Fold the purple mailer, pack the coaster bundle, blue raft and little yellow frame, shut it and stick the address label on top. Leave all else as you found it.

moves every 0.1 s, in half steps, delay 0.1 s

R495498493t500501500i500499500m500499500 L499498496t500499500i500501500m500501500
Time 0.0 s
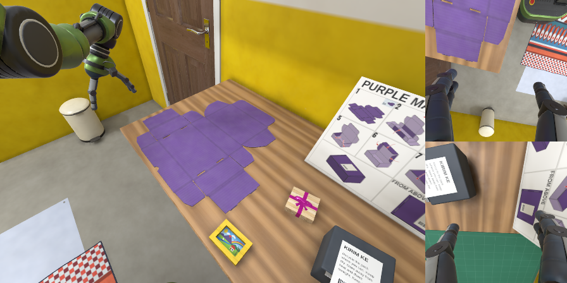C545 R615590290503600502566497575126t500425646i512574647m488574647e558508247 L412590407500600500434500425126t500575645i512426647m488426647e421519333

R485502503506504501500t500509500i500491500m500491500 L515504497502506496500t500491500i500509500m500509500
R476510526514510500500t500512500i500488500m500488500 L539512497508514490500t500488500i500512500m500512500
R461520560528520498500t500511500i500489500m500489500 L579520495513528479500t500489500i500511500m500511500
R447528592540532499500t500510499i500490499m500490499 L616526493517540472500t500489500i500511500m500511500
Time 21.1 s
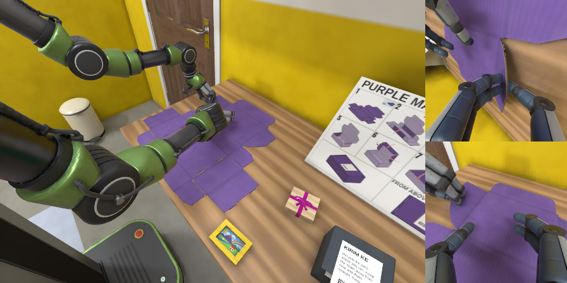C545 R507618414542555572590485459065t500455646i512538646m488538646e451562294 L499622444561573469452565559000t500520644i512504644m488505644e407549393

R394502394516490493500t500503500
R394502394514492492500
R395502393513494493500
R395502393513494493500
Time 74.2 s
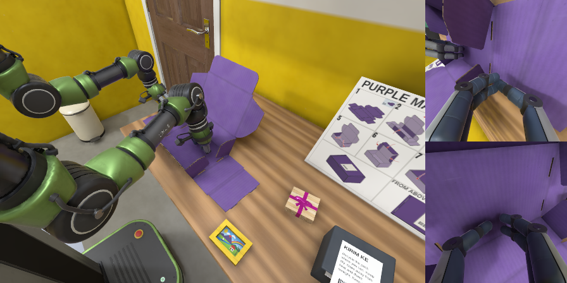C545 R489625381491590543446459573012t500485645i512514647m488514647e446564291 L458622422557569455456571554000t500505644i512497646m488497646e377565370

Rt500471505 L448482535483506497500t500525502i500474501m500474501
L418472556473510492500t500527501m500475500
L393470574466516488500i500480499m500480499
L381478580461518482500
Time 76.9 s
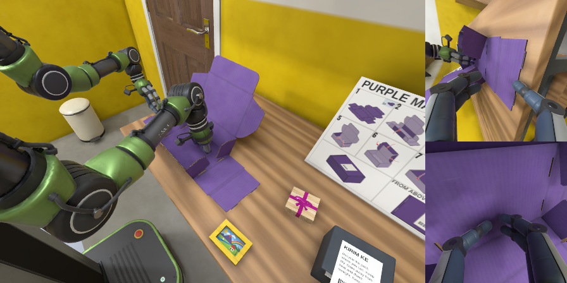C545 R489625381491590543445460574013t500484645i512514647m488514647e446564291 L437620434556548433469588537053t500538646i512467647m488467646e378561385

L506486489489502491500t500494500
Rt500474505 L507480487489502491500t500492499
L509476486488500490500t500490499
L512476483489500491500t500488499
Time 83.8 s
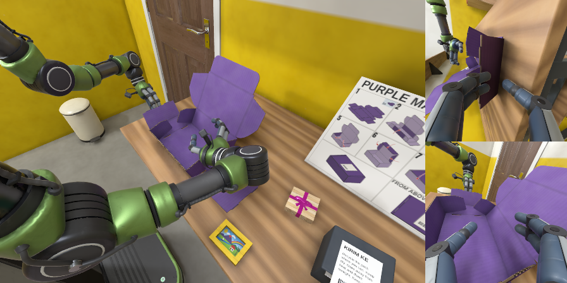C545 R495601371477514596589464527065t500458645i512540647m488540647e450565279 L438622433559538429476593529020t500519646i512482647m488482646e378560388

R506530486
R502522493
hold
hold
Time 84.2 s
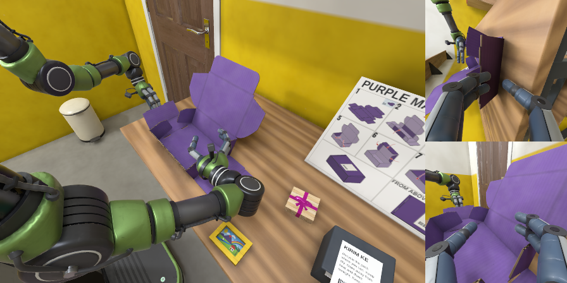C545 R498605369488500599599489512065t500458645i512540647m488540647e450565279 L438622433559538429476593529020t500519646i512482647m488482646e378560388

R497502497500500500500
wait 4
R499500496
hold
hold
hold
R499508496t500504500i500496500m500496500
R502516496t500512500i500488500m500488500
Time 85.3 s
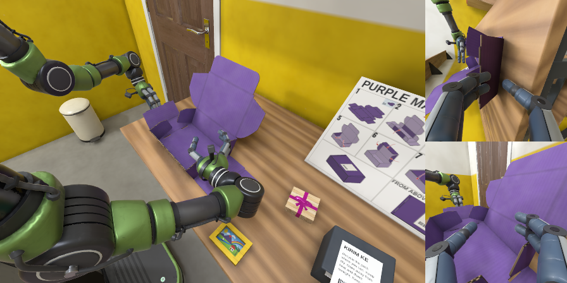C545 R498606368488500599599490512065t500458645i512540647m488540647e450565279 L438622433559538429476593529020t500519646i512482647m488482646e378560388

R502518496t500512500m500488500
R500514497t500512500i500488500m500488500
R500510497499500499500t500512500i500487500m500488500
R499510499t500512500i500487500m500488500
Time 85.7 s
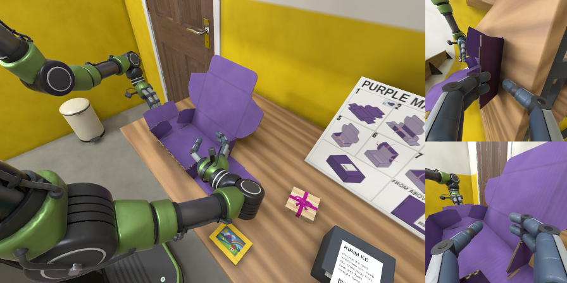C545 R498607368488500599599489511042t500470646i512529647m488529647e451565279 L438622433559538429476593529020t500519646i512482647m488482646e378560388

R501510499500500500500i500492500m500492500
R501510499t500506499i500495499m500496499
R501510499t500510496i500492497m500492497
R500512497500500500500t500513495i500489496m500491497
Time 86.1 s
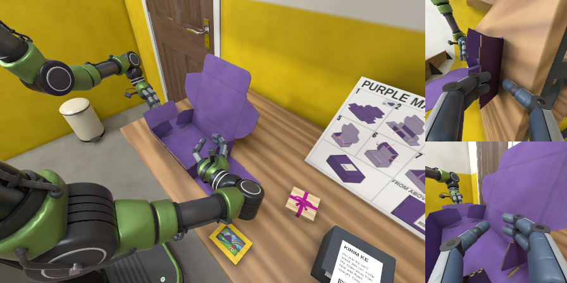C545 R498608368489500599599488511019t500481645i512518647m488516646e452564280 L438622433559538429476593529020t500519646i512482647m488482646e378560388

R499512499
R499512499i500494498
R497512500501500499500t500503499i500496499m500498500
R499512499t500500501i500498501m500501502
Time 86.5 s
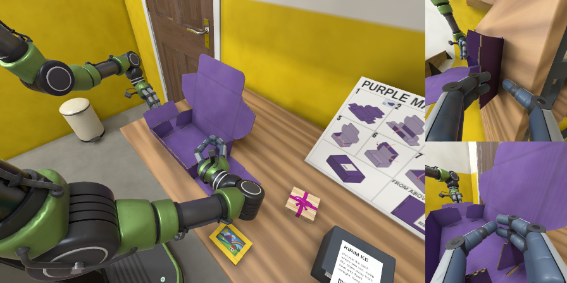C545 R498609368488501599599488512000t500494641i512508643m488505643e452564280 L438622433559538429476593529020t500519646i512482647m488482646e378560388

R499512499t500498502i500501501m500504502
R500514497t500496503i500504502m500506503
Rt500495503m500507503
R501516499501500499500t500495502i500504502m500508503
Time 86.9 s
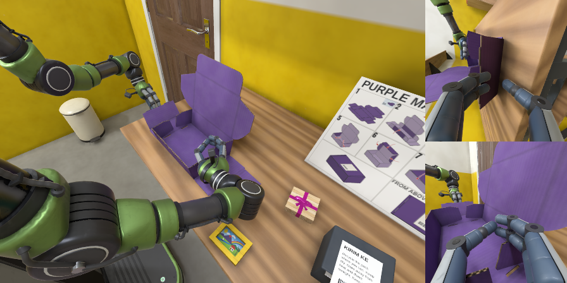C545 R498609368488501599598487512000t500493642i512508644m488504643e453564280 L438622433559538429476593529020t500519646i512482647m488482646e378560388

R504516504t500496501i500503501
R505516511t500496501i500503501m500509503
R498518513
R488518511
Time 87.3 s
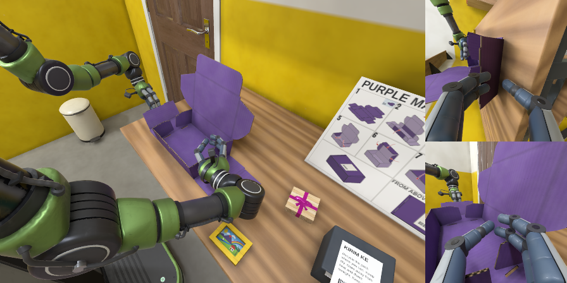C545 R498609369488501599598485512002t500488644i512512646m488503643e453564280 L437622433559538429476593529020t500519646i512482647m488482646e378560388

R476516506
R467516501
R472514496t500498500m500508502
Ri500501500
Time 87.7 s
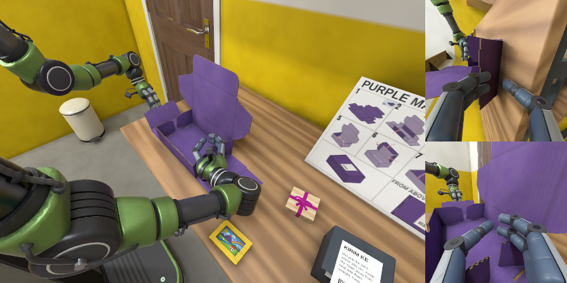C545 R496611371488502599598486512006t500487645i512513646m488508645e452564280 L438622433559538429476593529020t500519646i512482647m488482646e378560388

hold
hold
hold
Rt500501500i500499500m500499500 L516502482
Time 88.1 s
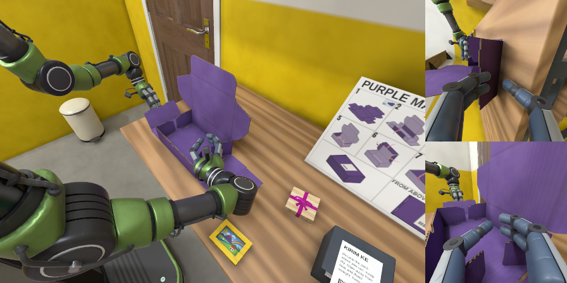C545 R495611371488503599598487512010t500486645i512513646m488513646e450565280 L438622433559538429476593529020t500519646i512482647m488482646e378560388

Rt500502500i500498500 L533504465501500501500
Rm500498500 L545502452504500502500
Ri500499500m500499500 L548494446506500503500
Rt500499500 L541484442506500503500
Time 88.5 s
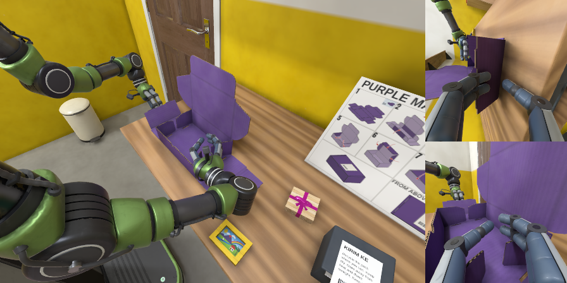C545 R494611371488503599598487512007t500488644i512512646m488513646e450565280 L442622430559539429475592530020t500519646i512482647m488482646e378561385

Rt500498500i500501500m500501500 L534474440
L520464440500500500500i500499500
L511458439496500496500
Rt500498501i500501500 L506458439493500496500
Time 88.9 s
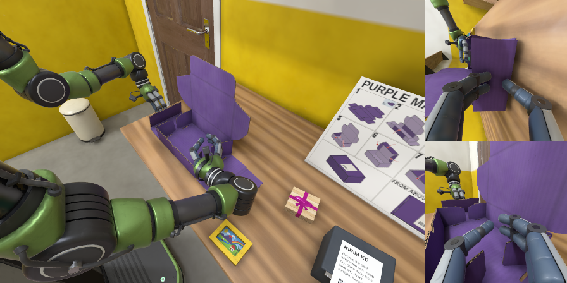C545 R494611371488503599598487512008t500488644i512512646m488512646e450565280 L447619421559541430474591532019t500519646i512483646m488482646e377563377

L507460438
R496508496 L514466434500500500500
L520472434507500504500
Rt500499500 L524482438517500515500
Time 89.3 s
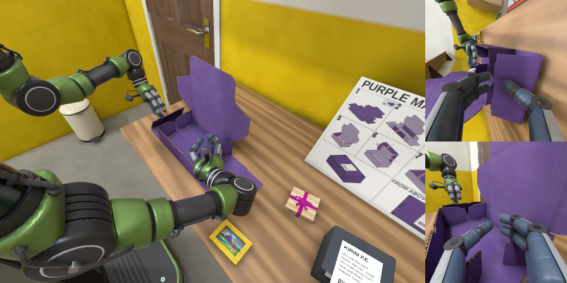C545 R494611371488503599598487512009t500486645i512513646m488512646e451565280 L449612411559539430475592530020t500519645i512482647m488482646e374565370

L527488447525500520500
L525494460530500526500
L523498469532500528500
L515500481525500520500
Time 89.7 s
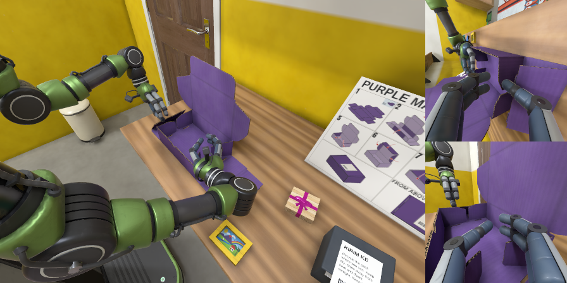C545 R494611371488502599598487512010t500486645i512513646m488512646e451565280 L453609403555553435466585541019t500519645i512482647m488482646e371566363

hold
L502502496
hold
Lt500501500
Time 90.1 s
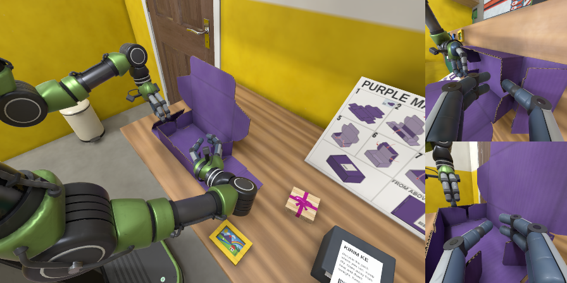C545 R494611371488502599598487512010t500486645i512513646m488512646e451565280 L455609401549564441459577549019t500519645i512482647m488482646e371566362

hold
L497492503499502499500t500511500i500492500m500491500
L496476507496502496500t500522500i500483500m500483500
L489464524493502493500t500534499i500476500m500476500
L479460545490500493500t500535498i500480500m500480500
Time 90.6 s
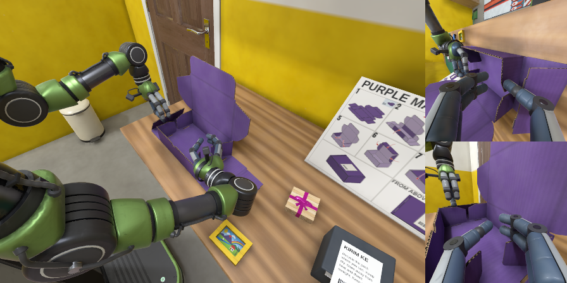C545 R494611371488502599598487512010t500486645i512513646m488512646e451565280 L454608401549564441460577549031t500524645i512476647m488476646e372566362

L467466570489500491500t500530497
L458476587489500491500t500525497
Rm500501500 L455492595489502491500
L455502598490502490500t500494502
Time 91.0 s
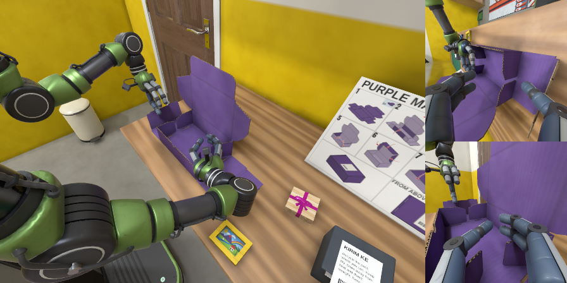C545 R494611371488502599598487512010t500486645i512513646m488512646e451565280 L450602410552559438462581545083t500557643i512457647m488457646e374565367

L458522589492500491500t500485503
L463542577492500491500t500484503
L476560553490500493500
L494572525490500493500
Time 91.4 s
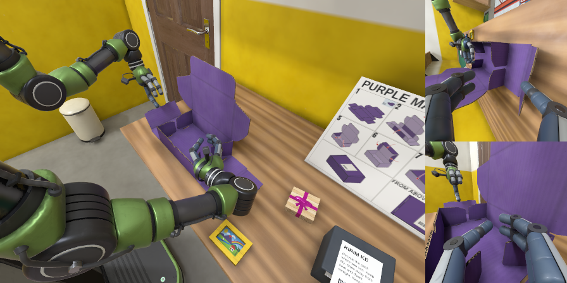C545 R494611371488502599598487512010t500486645i512513646m488512646e451565280 L444604425554552434467585540076t500549645i512456647m488456646e377563377

L510570499t500498500
L519560479497498497500
L523542469
L525528465
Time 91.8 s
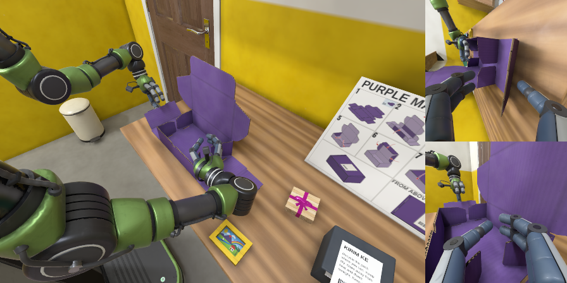C545 R494611371488502599598487512010t500486645i512513646m488512646e451565280 L444614428556547432470588536072t500545645i512456647m488456646e378562381

L522516471
L512508480500500500500
hold
hold
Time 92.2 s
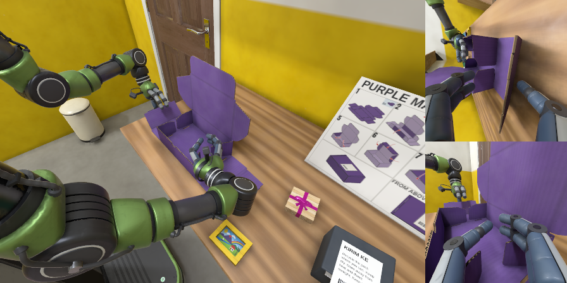C545 R494611371488502599598487512010t500486645i512513646m488512646e451565280 L448618423556547432470588536072t500545645i512456647m488456646e378563378

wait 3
L499500499
hold
hold
L504498490
L509496483
L509488480
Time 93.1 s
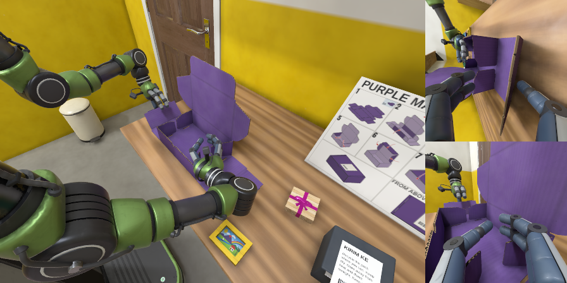C545 R494611371488502599598487512010t500486645i512513646m488512646e451565280 L448618422556547432470588536072t500545645i512456647m488456646e378563378

L507478485499500499500
L509466486
L512454483
L515446478499500499500
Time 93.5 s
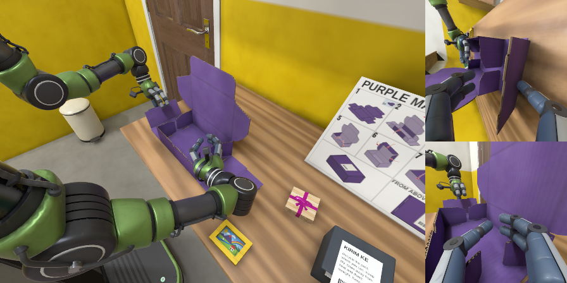C545 R494611371488502599598487512010t500486645i512513646m488512646e451565280 L449614420557546432471589536072t500546645i512456647m488456646e378563376

L519442471497500497500
L525442465
L529446461t500498500
L534452457496500498500
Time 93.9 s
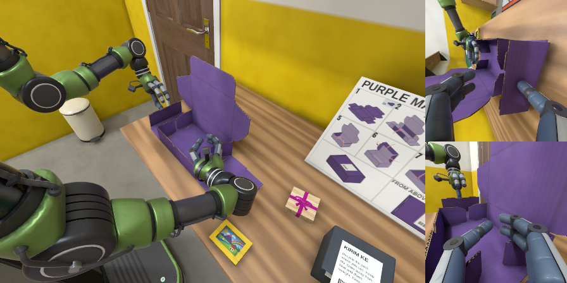C545 R494611371488502599598487512010t500486645i512513646m488512646e451565280 L453605416557545431471589535073t500546645i512456647m488456646e377564374

L537460451
L541468447494502497500
L539476449t500498500
L528486463t500500501
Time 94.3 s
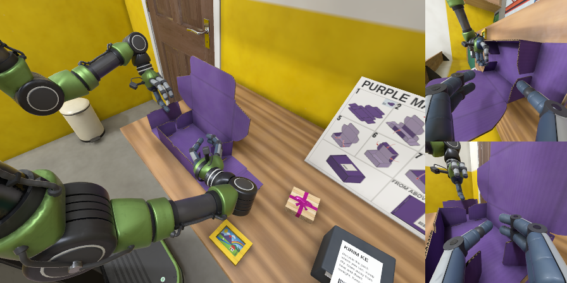C545 R494611371488502599598487512010t500486645i512513646m488512646e451565280 L459598409557544430472590534071t500545645i512456647m488456646e377564372

L515494478499500499500t500501500
Lt500501500
hold
hold
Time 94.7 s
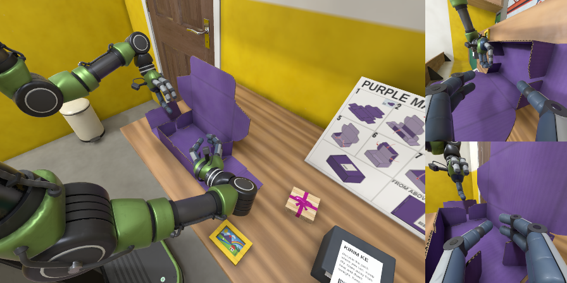C545 R494611371488502599598487512010t500486645i512513646m488512646e451565280 L462597405557543430473590533072t500545646i512456647m488456646e377564370

R497492497
R497476500
R496464504
R491458511504498496500t500499501i500501501m500502501
R485458517495486477500
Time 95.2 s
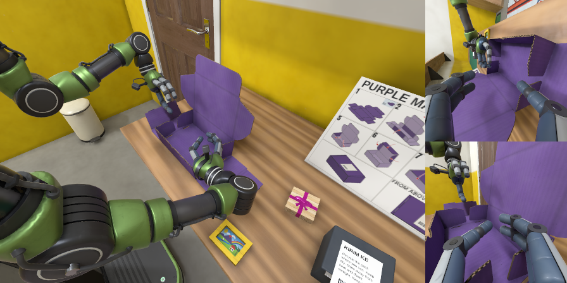C545 R494608371488501599598487512011t500485645i512513646m488513646e449565279 L462597405557542430473591533072t500545645i512456647m488456646e377565370

R481462521487472454500t500499500 L494500503
R480476522479458432500 L478500524
R481494521474450417500 L458500548
R483510519471446409500 L439504572499498499500
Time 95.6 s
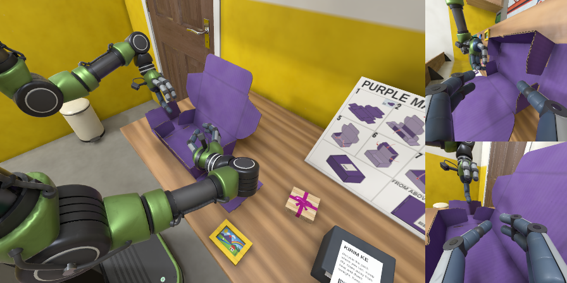C545 R492602374477510597592469525013t500484646i512514647m488515647e448565279 L461596406557542430473591533072t500545645i512456647m488456646e377564371

R484520518470444407500 L426510584496500496500
R483526519470444407500 L421520589494500494500
R484530518470444407500 L423530587493500493500
R484534518470442407500 L432546576492500494500
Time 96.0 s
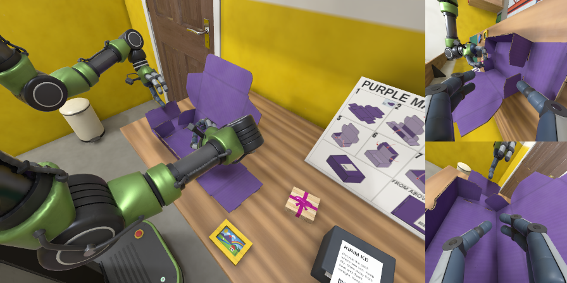C545 R489605377462541583554437556013t500484645i512514647m488515647e451564284 L451597419558540429475592531072t500545645i512456647m488456646e377563376

R487536518471442406500 L445558561492500494500
R491538520473440407500 L465572536492500494500
R492542518473440410500 L486578514493500493500
R498550516474442414500 L504572490493500493500
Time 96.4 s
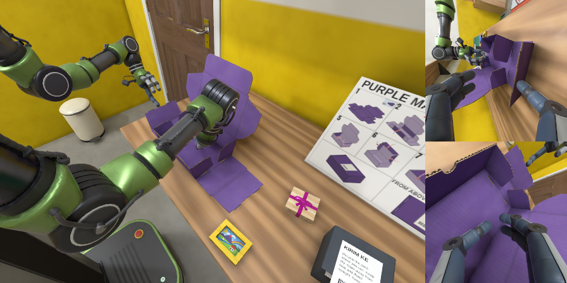C545 R486612380468572562497434575013t500484645i512514647m488515647e449564289 L442606430560534427478594526072t500545645i512456647m488456646e377561384

R503558511476448423500 L516560474
R504562504484464446500 L525542465
R503560500492480469500 L528526463
R502550496 L521514469500498500500
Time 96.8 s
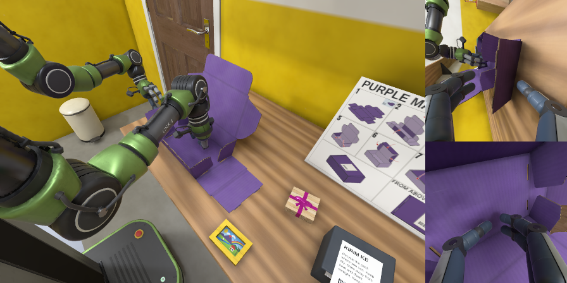C545 R487621383487589544450456574013t500484645i512514647m488515647e446564291 L443616428561529426482596523072t500545645i512456647m488456646e378561386

R500540494
R499524496
Rt500496502
hold
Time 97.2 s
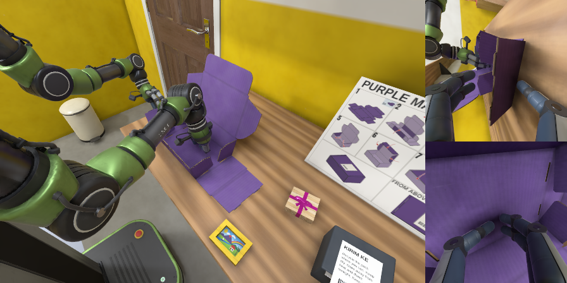C545 R488626382491590543445460573008t500489643i512514647m488515647e445564291 L446618424561529426482596522072t500545645i512456647m488456646e379561384

R494516500t500492504
Rt500491505
Rt500489506
Rt500488506
Rt500487506
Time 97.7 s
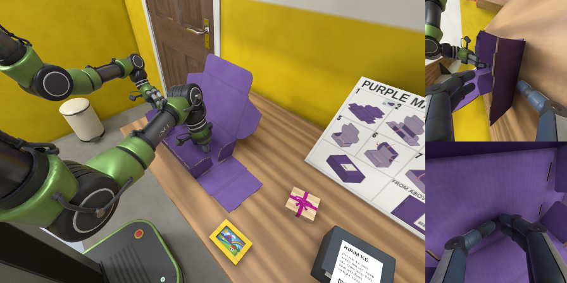C545 R488626382491590543445460573007t500490643i512514647m488515647e446564291 L446618424561529426482596522072t500545645i512456647m488456646e379561384

Rt500486506 L506502494
Rt500485506 L512502486
Rt500484506 L517504481
Rt500483505 L520504478
Rt500483505 L520504478
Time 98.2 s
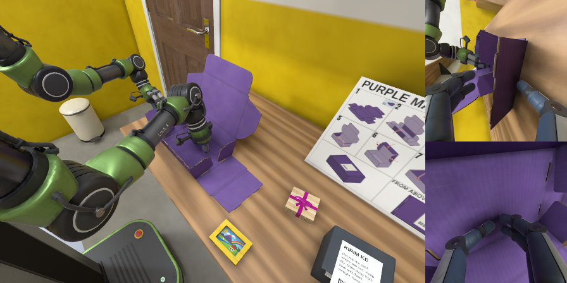C545 R488626382491590542445460573008t500489644i512514647m488515647e446564291 L447618423561529426482596522072t500545645i512456647m488456646e379562383

Rt500482505 L520504478
Rt500481505 L515504481
Rt500481505
Rt500481505 L507502487
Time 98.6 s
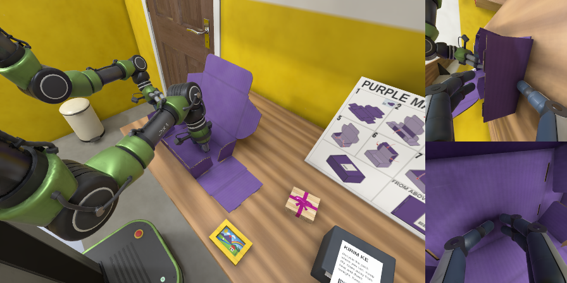C545 R488626383491590542444460573010t500487645i512514647m488515647e446563292 L450618420561530427481595523072t500545645i512456647m488456646e379562381

Rt500481505 L506500489
L506496489
Rt500480505 L506494489t500499501
L506490489t500498501
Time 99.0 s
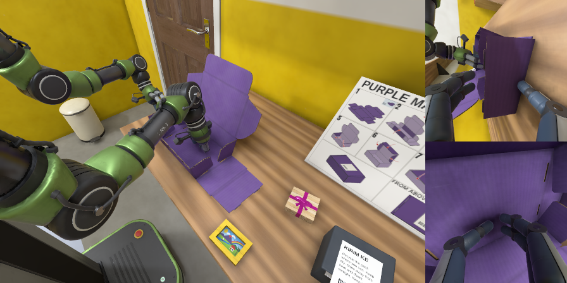C545 R487626383491590542444460573011t500486645i512514647m488515647e446564292 L450618420561531427480595524073t500547645i512456647m488456646e379562381

L506486489t500496501
Rt500479506 L507480487
L510476485t500494501
L512472483t500493501
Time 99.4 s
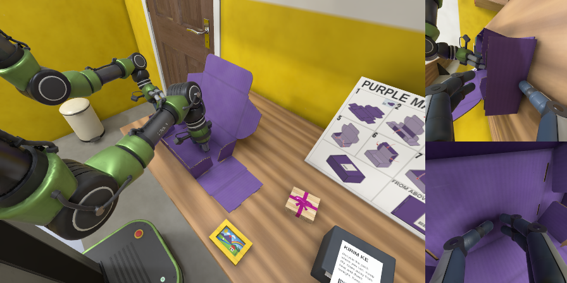C545 R487625383491590542444460573011t500486645i512514647m488515647e446564292 L450615420561531427480595524076t500549645i512456647m488456646e379562380

Rt500478505 L513472482t500492501
Lt500491501
Rt500478505 L510490485t500491501
hold
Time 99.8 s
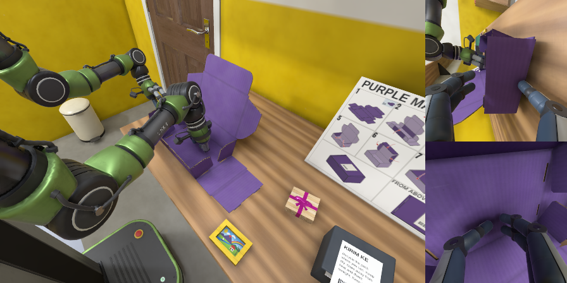C545 R487625383491590542444460573012t500486645i512514647m488515647e446563292 L451611419561532427480595524073t500546646i512456647m488456646e378563379

Rt500478505
Rt500477505 L507504487t500498500
hold
Lt500502500
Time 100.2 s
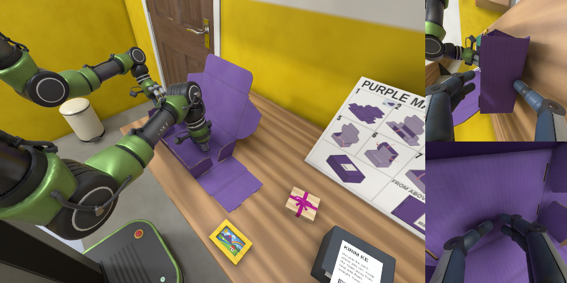C545 R487625383491590543444460573012t500486645i512514647m488515647e446563292 L451610419561531427480595524066t500540646i512456647m488456646e378563379

Lt500504500
Rt500476505 Lt500505501
Lt500505501
Lt500505501
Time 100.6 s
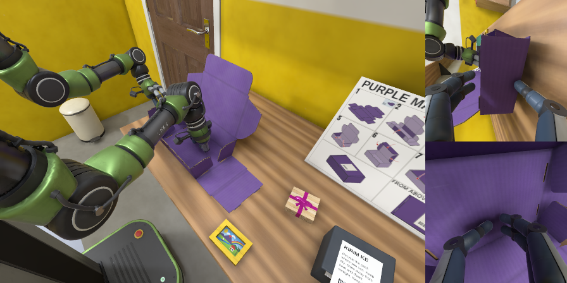C545 R487625383491590543444460573012t500486645i512514647m488515647e446563292 L451610419561531427480595524067t500541645i512456647m488456646e378563379

Rt500476505 Lt500505501
Lt500505501
Rt500476505
L507506487
